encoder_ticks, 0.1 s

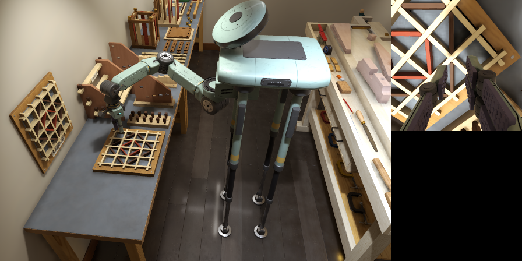R joints 39 106 -86 99 -73 91 16, 720 112 107, 0 1 -100, 70 -71 -1, 24. Torso joints 614. Base. Camera 188 1202 1133, 8 -73 -68, -99 -11 -1
2488,3252,1072,3175,1214,3087,2234,24,614,0,0,2048

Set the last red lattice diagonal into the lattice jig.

2492,3259,1079,3145,1219,3102,2204,24,614,0,0,2048
